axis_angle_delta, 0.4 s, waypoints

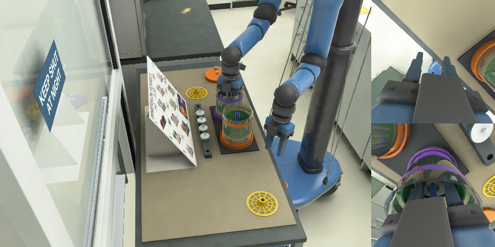R 433 224 84, 0 0 -100, 82 -57 0, 44. L 322 522 76, 10 12 -99, 57 -82 -4, 44. Base. Camera 698 1459 1026, -5 -77 -64, -99 10 -5

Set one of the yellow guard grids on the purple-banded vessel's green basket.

right position: 0.0 0.0 2.3; rotation: -0.31 -0.92 -0.24 0.1
left position: 0.0 0.0 0.0
base: 0.0 0.0 0.0
